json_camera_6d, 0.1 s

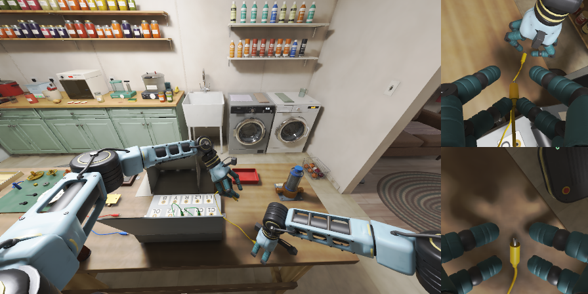R 169 395 576, 0 81 58, -62 45 -64, 24, tips 19 -20 109, 19 20 109, -19 20 109, -19 -20 109. L 54 178 577, 57 82 10, -38 36 -85, 28, tips 19 22 131, 19 -22 131, -19 -9 128, -19 9 128. Base. Camera 673, 0 -81 -59
{"right": {"position": [0.169, 0.395, 0.576], "rotation": [0.784, 0.361, -0.506, -0.621, 0.453, -0.639], "gripper": 0.024, "thumb": [0.019, -0.020, 0.109], "index": [0.019, 0.020, 0.109], "middle": [-0.019, 0.020, 0.109], "ring": [-0.019, -0.020, 0.109]}, "left": {"position": [0.054, 0.178, 0.577], "rotation": [0.733, -0.447, -0.514, -0.377, 0.363, -0.852], "gripper": 0.028, "thumb": [0.019, 0.022, 0.131], "index": [0.019, -0.022, 0.131], "middle": [-0.019, -0.009, 0.128], "ring": [-0.019, 0.009, 0.128]}, "base": [0.000, 0.000, 0.000]}

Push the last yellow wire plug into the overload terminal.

{"right": {"position": [0.169, 0.410, 0.587], "rotation": [0.780, 0.369, -0.506, -0.626, 0.456, -0.632], "gripper": 0.024, "thumb": [0.019, -0.020, 0.109], "index": [0.019, 0.020, 0.109], "middle": [-0.019, 0.020, 0.108], "ring": [-0.019, -0.020, 0.108]}, "left": {"position": [0.055, 0.177, 0.577], "rotation": [0.732, -0.447, -0.514, -0.377, 0.363, -0.852], "gripper": 0.028, "thumb": [0.019, 0.022, 0.132], "index": [0.019, -0.022, 0.132], "middle": [-0.019, -0.002, 0.124], "ring": [-0.019, 0.002, 0.124]}, "base": [0.000, 0.000, 0.000]}
